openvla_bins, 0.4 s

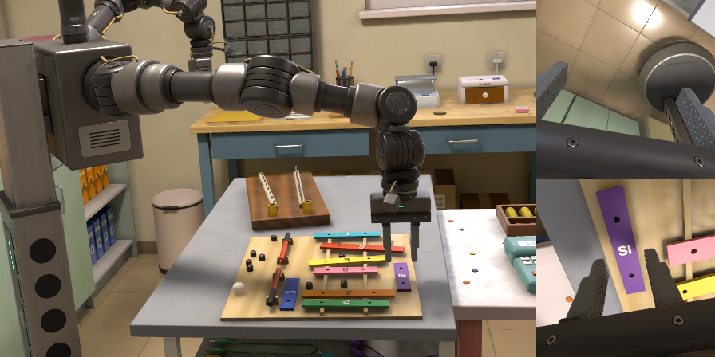R 257 147 1476, 7 96 27, -99 3 13, 38. L -192 -255 2360, 7 96 27, 13 26 -96, 110. Base. Camera 1413, -7 -96 -27

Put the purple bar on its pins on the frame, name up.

128 133 129 128 128 128 88 128 128 128 128 128 128 255 128 128 128
